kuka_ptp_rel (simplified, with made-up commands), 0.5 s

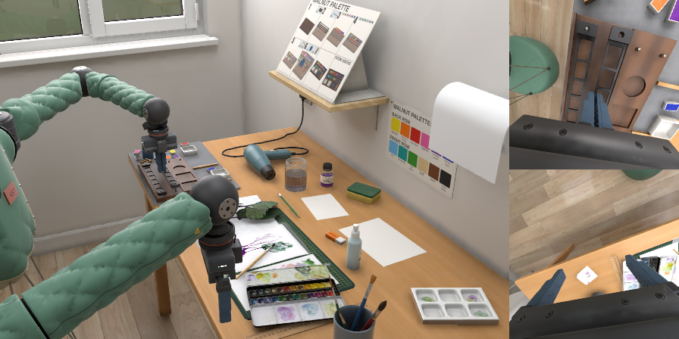R joints 98 85 -81 110 96 -105 25, 608 -608 190, 0 0 -100, 0 100 0, 110. L joints 93 67 -92 132 92 -90 -16, 568 291 58, 0 0 -100, 99 16 0, 3. Torso joints 454. Base. Camera 483 -1450 857, 21 88 -43, 97 -24 -2

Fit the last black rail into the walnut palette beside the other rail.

L: PTP_REL {A1 -0.53, A2 0.00, A3 -0.23, A4 0.03, A5 -0.63, A6 0.39, A7 0.03}
L: GRIP(0.1)
